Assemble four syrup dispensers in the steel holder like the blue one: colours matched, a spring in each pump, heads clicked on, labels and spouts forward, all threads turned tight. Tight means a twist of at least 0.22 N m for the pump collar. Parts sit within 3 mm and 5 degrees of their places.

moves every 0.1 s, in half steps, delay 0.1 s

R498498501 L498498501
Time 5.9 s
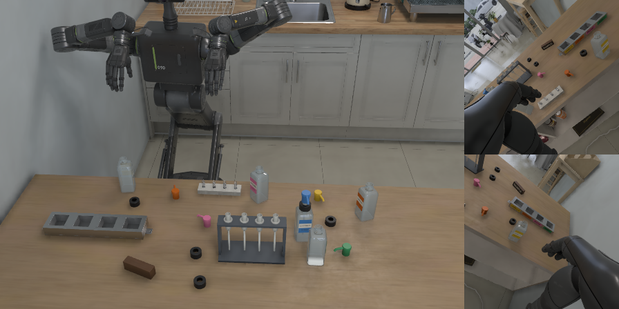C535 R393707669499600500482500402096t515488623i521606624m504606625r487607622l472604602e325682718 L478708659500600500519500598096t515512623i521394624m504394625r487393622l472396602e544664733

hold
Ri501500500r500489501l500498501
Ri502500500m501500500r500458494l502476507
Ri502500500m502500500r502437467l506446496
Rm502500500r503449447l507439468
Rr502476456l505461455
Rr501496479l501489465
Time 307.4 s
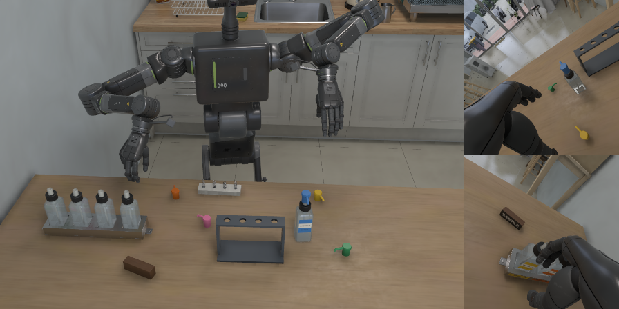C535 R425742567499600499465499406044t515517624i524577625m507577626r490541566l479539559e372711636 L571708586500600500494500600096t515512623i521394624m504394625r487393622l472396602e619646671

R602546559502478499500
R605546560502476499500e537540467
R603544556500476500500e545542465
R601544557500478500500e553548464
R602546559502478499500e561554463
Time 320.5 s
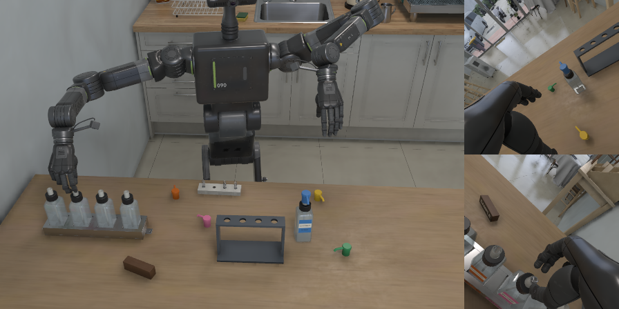C535 R369737548500600500506500400025t515527624i524567626m506567626r490540566l479539559e364701649 L571708586500600500494500600096t515512623i521394624m504394625r487393622l472396602e619646671

R561468521
R580494528500498500500
R598518537500496500500
R611528543
R618534542502496499500
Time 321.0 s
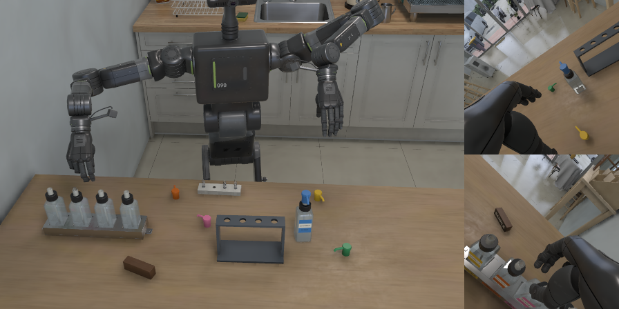C535 R389733555500600500508500400025t515527624i524566626m506567626r490540566l479539559e362699653 L571708586500600500494500600096t515512623i521394624m504394625r487393622l472396602e619646671

R618534542502496499500
R619534542500496500500e505510485
R622534543500496500500
R620532544
R618534542502496499500
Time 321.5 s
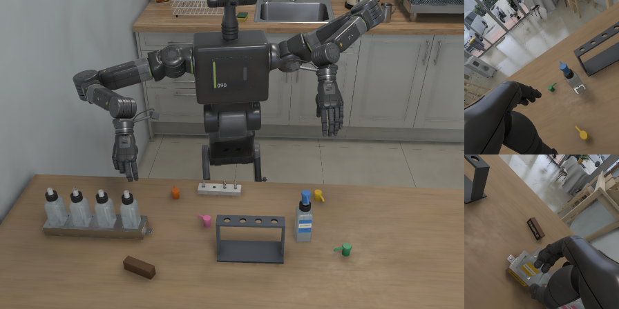C535 R421742567500600500512500401025t515527624i524566626m506567626r490540566l479539559e365704648 L571708586500600500494500600096t515512623i521394624m504394625r487393622l472396602e619646671

R619534542500496500500
R622536543500496500500
R620534544500496500500
R618534542500496500500e566554429
R618534542500496500500
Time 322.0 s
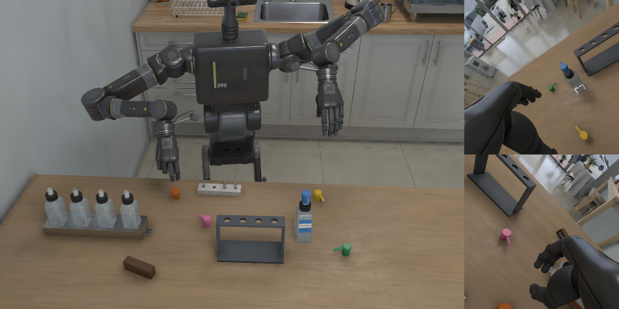C535 R449751577500600500515500401025t515527624i524566626m506567626r490540566l479539559e374715634 L571708586500600500494500600096t515512623i521394624m504394625r487393622l472396602e619646671

R618532542500496500500
R618532544
R618534544500496500500
R611534541500496500500e606544459
R601532538500496500500e599534468
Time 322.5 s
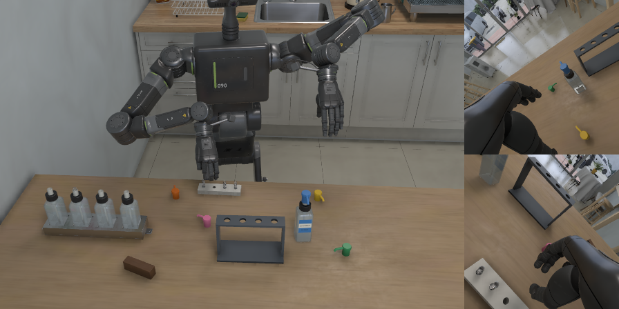C535 R481760588500600500518500402025t515527624i524566626m506567626r490540566l479539559e399731618 L571708585500600500494500600096t515512623i521394624m504394625r487393622l472396602e619646671

R574530528
R543534518
R518528508
hold
hold
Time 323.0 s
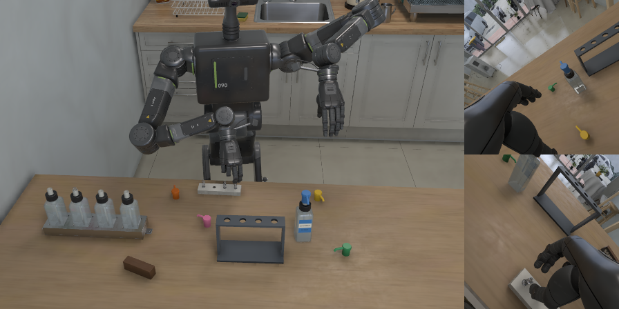C535 R499769595499600500519500402025t515527624i524566626m506567626r490540566l479539559e416738614 L571708586500600500494500600096t515512623i521394624m504394625r487393622l472396602e619646671

R498498501500498500500
hold
hold
R498506501t500505500i500494500m500494500
R498514501
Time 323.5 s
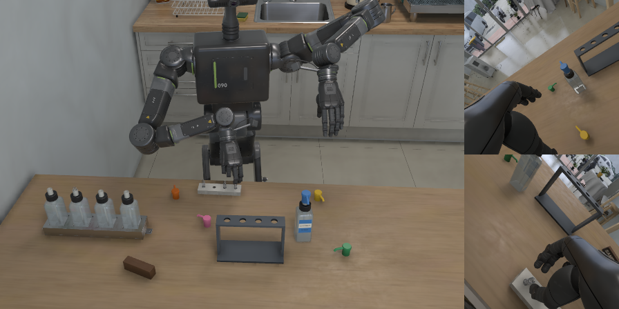C535 R499769595499600500520500402025t515527624i524566626m506567626r490540566l479539559e416738614 L571708586500600500494500600096t515512623i521394624m504394625r487393622l472396602e619646671

R496520501i500494500m500494500
R496520501t500504500i500494500m500494500
R498518501t500504500i500494500m500494500
R498514501t500504500i500494500m500494500
Rt500504500i500493499m500494499
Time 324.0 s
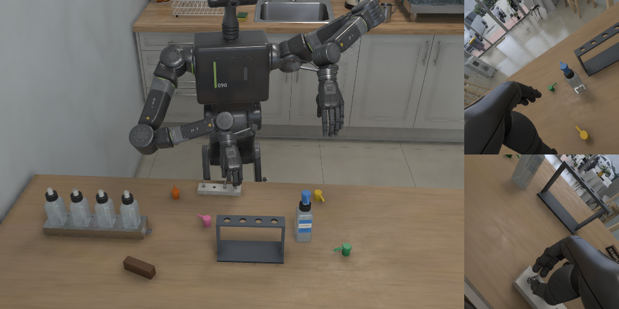C535 R499774595499600500520500402009t515534624i524557626m506558626r490540566l479539559e415740616 L571708586500600500494500600096t515512623i521394624m504394625r487393622l472396602e619646671

R498502501t500505500m500494499
Rt500504499i499498499m500498499r500500499
Rt500507497i499499499r500500497l500500498
hold
R498498501m499498498r500500497l501500497
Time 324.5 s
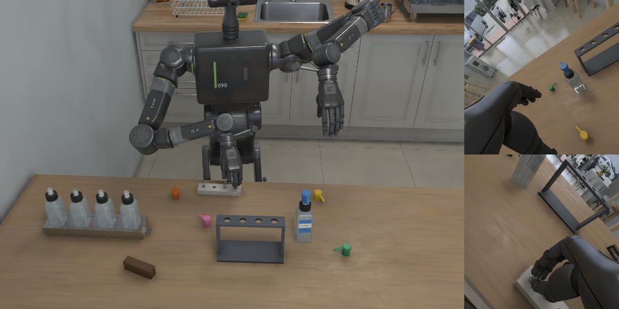C535 R499775595499600500520500402003t515536624i524553625m507554626r490540564l479539558e415740616 L571708586500600500494500600096t515512623i521394624m504394625r487393622l472396602e619646671

Rt500504499r500500497
Rt500503500l500501498
R496498501m500498499r500501498
R494496502t501504499
hold
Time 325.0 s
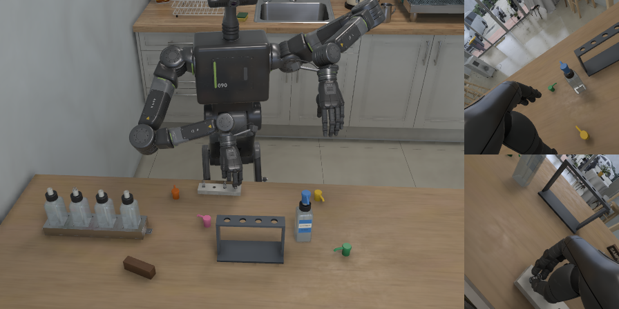C535 R499775595499600500520500402003t515536625i524553625m506554625r490540561l479540555e415740616 L571708586500600500494500600096t515512623i521394624m504394625r487393622l472396602e619646671

hold
hold
R498482501
R496464499
R490446497e499476481
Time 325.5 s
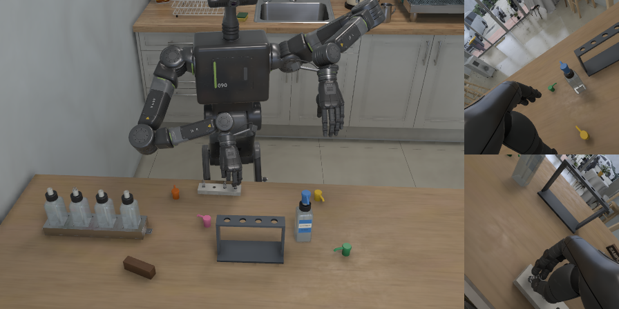C535 R498772595500600500520500402003t515536624i524553625m506554625r490541561l478540555e415739615 L571708586500600500494500600096t515512623i521394624m504394625r487393622l472396602e619646671

R479436490e492468479
R455440476497500503500e468462488
R428446460496500506500e441458500
R409448450496500506500e421452512
R399446445494500506500e413446519
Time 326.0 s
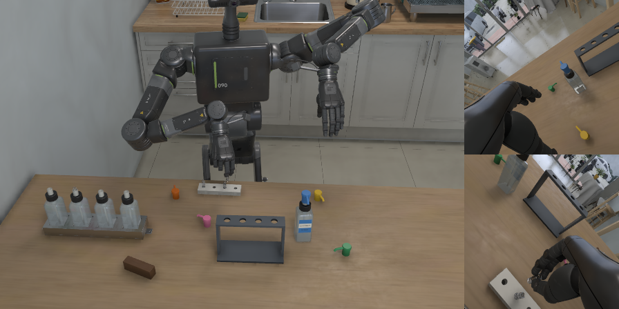C535 R489759590497600498520499402003t515536624i524553625m506554625r490541561l478540555e408731613 L571708585500600500494500600096t515512623i521394624m504394625r487393622l472396602e619646671

R394442443492500507500
R395442445494500506500
R397442444494500506500
R397444444493500509500
R394444443493500509500t499504499m500499500
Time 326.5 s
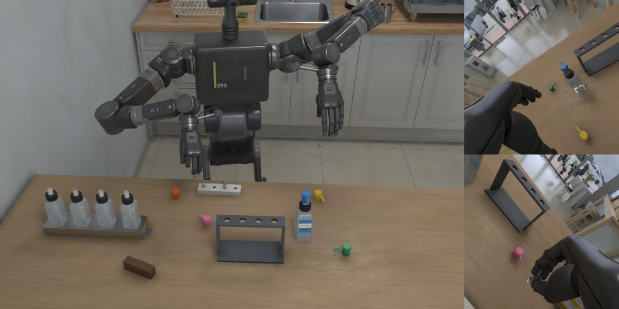C535 R462744575491599492521494402003t515536624i524553625m506554625r490541561l478540555e386717621 L571708586500600500494500600096t515512623i521394624m504394625r487393622l472396602e619646671

R394444443492500507500
R396444442492500507500l500500499e456452542
R397444444494500506500t501506498m500497499r500501499
R399444443494500506500
R404450448494500506500i499497499
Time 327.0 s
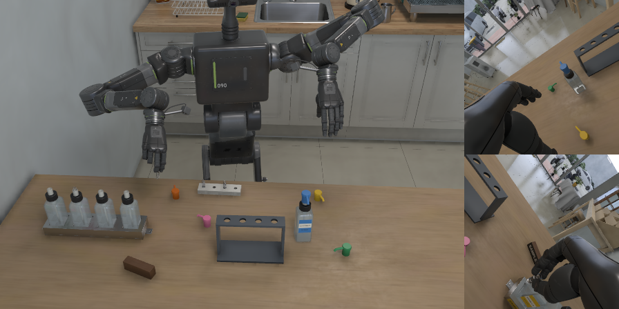C535 R433729559484598486521490403003t514536624i524553625m506555626r490541560l478540554e373705633 L571708586500600500494500600096t515512623i521394624m504394625r487393622l472396602e619646671

R420464455494500506500m500496499
R439488467496500506500
R460510478495500504500
R476526487t500504499i500498500m500497499
R490522495m500498499
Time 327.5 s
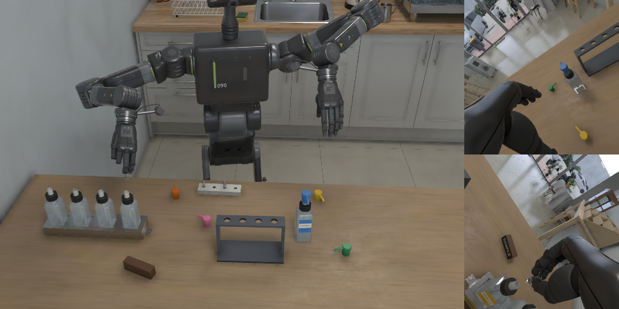C535 R413724547479596482522486403002t515536624i524553625m506554626r490542560l478540554e369702638 L571708585500600500494500600096t515512623i521394624m504394625r487393622l472396602e619646671

hold
hold
Rr500500501
hold
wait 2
R503498501
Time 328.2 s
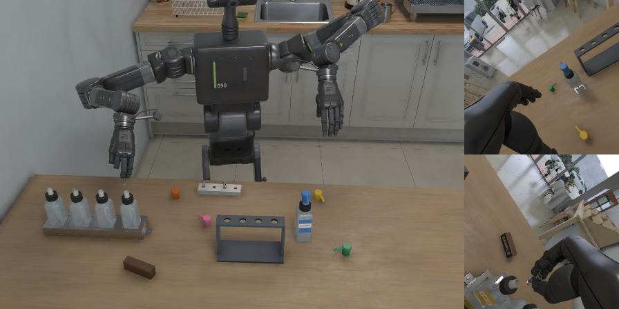C535 R412726547479596481522486403003t515536624i524553626m506555626r490542560l478540554e369703639 L571708586500600500494500600096t515512623i521394624m504394625r487393622l472396602e619646671

hold
hold
hold
R500510500497500499500
R502522499496500499500
R501528502496500499500
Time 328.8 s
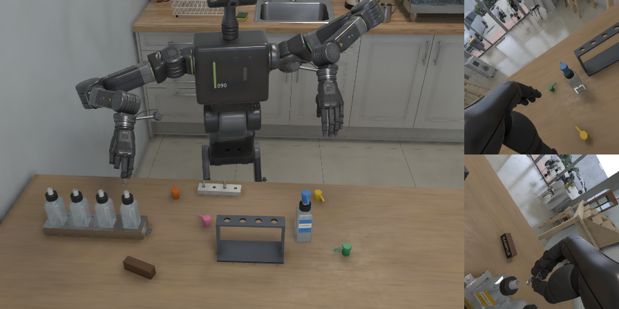C535 R413727547480596481522485404003t515536624i524553626m506555626r490542561l478540554e369703639 L571708586500600500494500600096t515512623i521394624m504394625r487393622l472396602e619646671

R501524502
R501516502
R501510502
R504504505
R506502506502500499500
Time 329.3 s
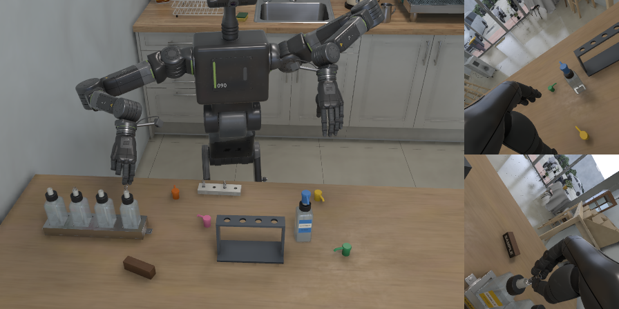C535 R413733547480596479522483404003t515536624i524553626m506555626r490542561l478540554e368705641 L571708586500600500494500600096t515512623i521394624m504394625r487393622l472396602e619646671

R500502500510500488500t501504499m500497498l501500501
R491502493520500478500
R487502488521500475500
R488504490517500477500
R494502494510500486500
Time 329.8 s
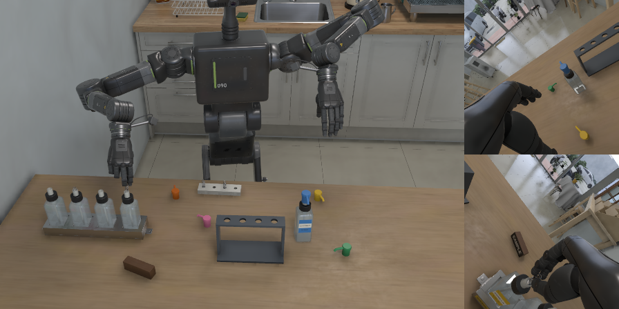C535 R412734546492599490520492402002t515536624i524553626m506554625r490542561l479540555e369704639 L571708586500600500494500600096t515512623i521394624m504394625r487393622l472396602e619646671

hold
hold
R501498502
hold
hold
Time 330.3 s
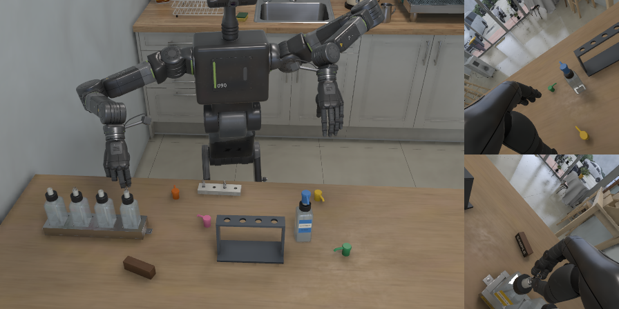C535 R412734546498600494520495402003t515536624i524553626m506554625r490542561l479540555e369705639 L571708586500600500494500600096t515512623i521394624m504394625r487393622l472396602e619646671

hold
R498500501
hold
hold
R501498502
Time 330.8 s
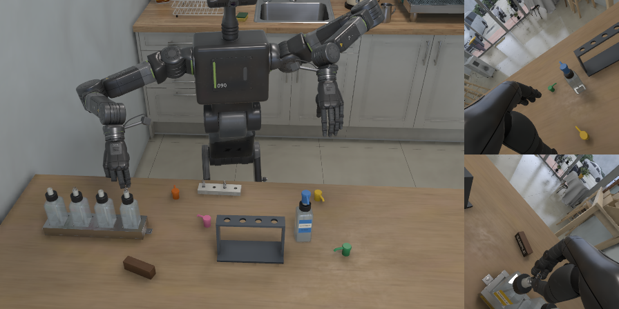C535 R411735546498600494520495402003t515536624i524553626m506554625r490542561l479540555e369705639 L571708585500600500494500600096t515512623i521394624m504394625r487393622l472396602e619646671

hold
R500504500502500499500
R497514499505500496500
R497522499504500494500
R499524498
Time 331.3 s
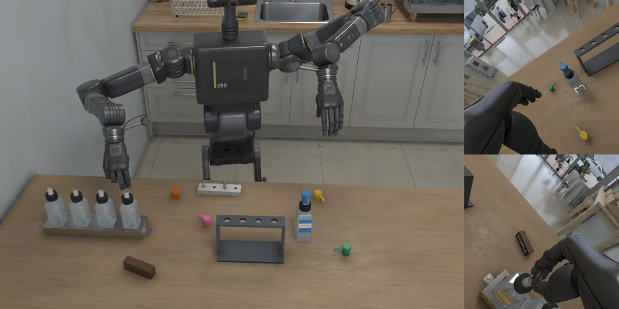C535 R411736545499600496520496402003t515536624i524553626m506554625r490542561l479540555e369705639 L571708586500600500494500600096t515512623i521394624m504394625r487393622l472396602e619646671

R500518500
R501508502
hold
hold
hold
